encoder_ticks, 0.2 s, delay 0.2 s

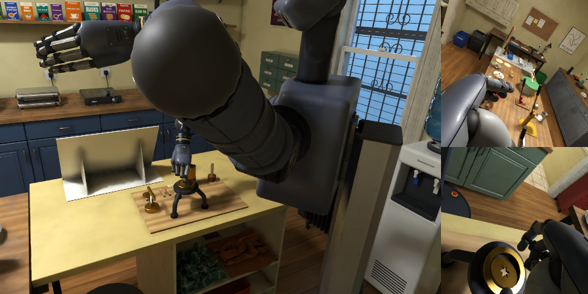R joints 58 40 -72 71 106 -81 -96, 512 -208 139, 0 0 -100, -48 88 0, 36, tips 15 12 112, 15 82 113, 6 44 74, -10 40 66, -22 39 59. L joints 5 122 40 140 -112 90 -18, 434 308 681, 92 -14 -37, -19 -98 -9, 96, tips 15 12 123, 21 -106 124, 4 -106 125, -13 -107 122, -28 -104 102. Torso joints 890. Base. Camera -84 744 760, 39 -83 -39, -89 -45 4
2712,2503,1234,2851,3254,1122,953,36,15,12,112,15,82,113,6,44,74,-10,40,66,-22,39,59,2108,3431,2506,3642,775,3071,1849,96,15,12,123,21,-106,124,4,-106,125,-13,-107,122,-28,-104,102,890,0,0,2048

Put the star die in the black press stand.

2699,2492,1233,2831,3247,1132,937,36,15,12,111,15,81,113,6,44,74,-10,40,66,-22,39,59,2109,3431,2506,3642,775,3072,1849,96,15,12,123,21,-106,124,4,-106,125,-13,-107,122,-28,-104,102,890,0,0,2048
